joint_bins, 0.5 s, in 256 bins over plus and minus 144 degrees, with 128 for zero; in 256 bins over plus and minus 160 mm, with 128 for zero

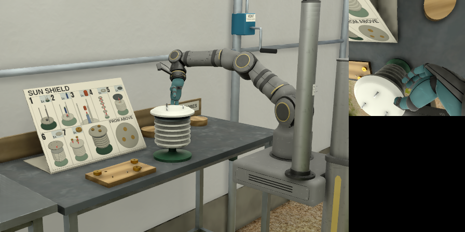R joints 15 54 37 47 5 106 62, 493 134 1029, -67 71 -22, 15 -16 -97, 33, tips 13 17 105, 20 62 105, 5 62 105. Torso joints 516. Base. Camera -687 1350 1355, 68 -70 -22, -72 -70 0

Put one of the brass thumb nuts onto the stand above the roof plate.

126 130 128 119 128 134 129 105 128 128 128 128 128 128 128 128 128 128 128 128 128
